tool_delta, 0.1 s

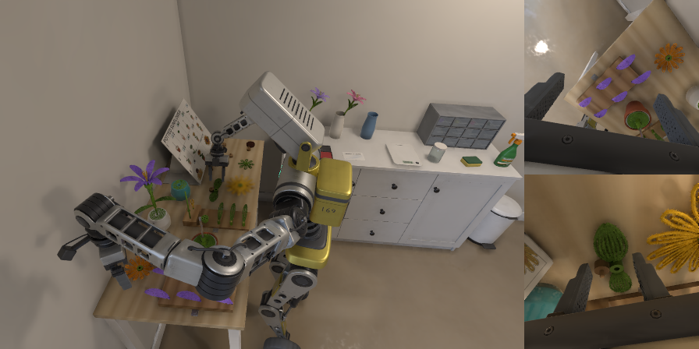R -187 985 1069, -3 91 -41, 100 0 -7, 51. L -331 681 402, 0 100 0, -45 0 89, 110. Base. Camera 1031, 3 66 75, 100 -4 0

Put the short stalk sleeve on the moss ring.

R509503515502500505500 L500500500 B500500500
